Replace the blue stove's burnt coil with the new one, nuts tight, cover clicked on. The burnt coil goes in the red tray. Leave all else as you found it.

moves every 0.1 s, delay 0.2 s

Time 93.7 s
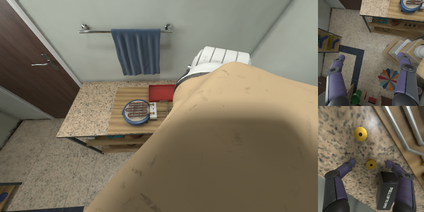C555 R568694368500600500422500563086t500448647i500550648e547607310 L408550200475590535595515529126t500575646i500426647e453485119 E437555

Rt500494499
hold
hold
hold
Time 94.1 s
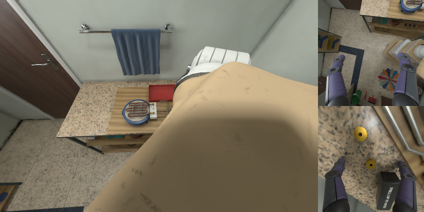C555 R568694368500600500422500563126t500426646i500574646e547607310 L408550200475590535595515529126t500575646i500426647e453485118 E437555

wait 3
R501499499
R501491499500503500500
R501483499500506500500
R500477499500508500500
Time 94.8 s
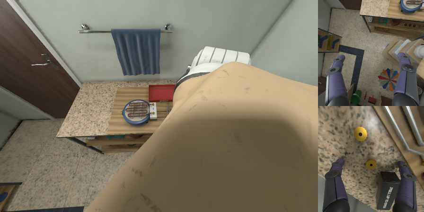C555 R568694368500600500422500563126t500425646i500574646e547607310 L408550200475590535595515529126t500575646i500426647e453485118 E437555

R500472499500511500500
R501470500500514501500
R500468500500517501500
R500466500500519500500
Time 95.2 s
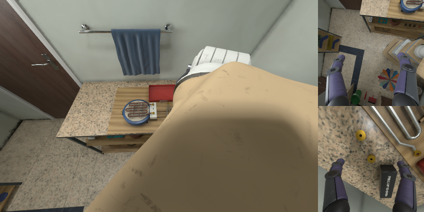C555 R568684367500600500431500572126t500425646i500574646e544609306 L408550200475590535595515529126t500575646i500426647e453485119 E437555

R498466499499520500500
R490469499499521501500
R482473499500522501500
R475478498500520500500
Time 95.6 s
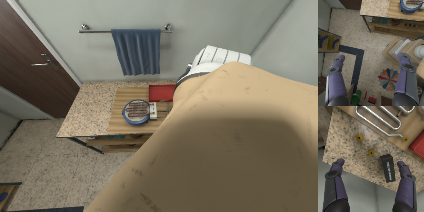C555 R568669367500600501453500588126t500425646i500574646e540609305 L408550200475590535595515529126t500575646i500426647e453485119 E437555

R469484496499518500500
R463491496499515501500
R460498496500512501500
R458500496500507501500
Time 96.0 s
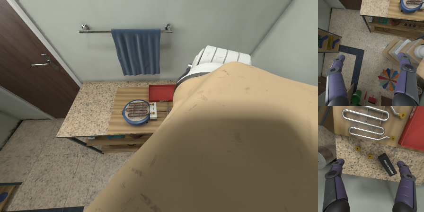C555 R557659367501600500481500598126t500425646i500574646e538610301 L408550200475590535595515529126t500575646i500426647e453485119 E437555

R457501495500503501500
R457501495
R458501495
R457501495
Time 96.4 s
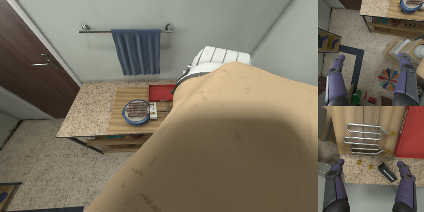C555 R538658365501600500493500600126t500425646i500574646e537611296 L408550200475590535595515529126t500575646i500426647e454485119 E437555

R458501496
R459501496
R458501495
R458500495
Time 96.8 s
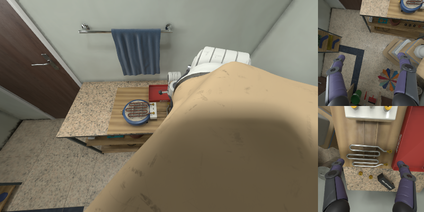C555 R519658363501600500493500600126t500425646i500574646e536611296 L408550200475590535595515529126t500575646i500426647e454485119 E437555

R458500496
R457500496
R458501495
R458500495
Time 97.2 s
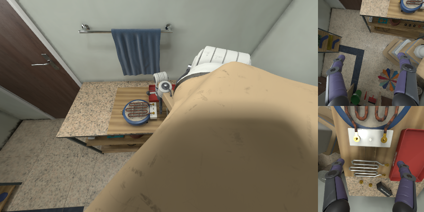C555 R500658362501600500493500600126t500425646i500574646e533610300 L408550200475590535595515529126t500575646i500426647e454485118 E437555

R459500496
R459501496
R462502495
R466504495
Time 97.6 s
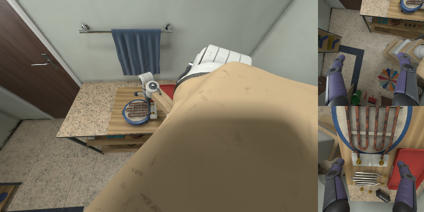C555 R481659360501600500493500600126t500425646i500574646e526609305 L408550200475590535595515529126t500575646i500426647e454485118 E437555

R473507497
R482510497
R490510497
R496506498
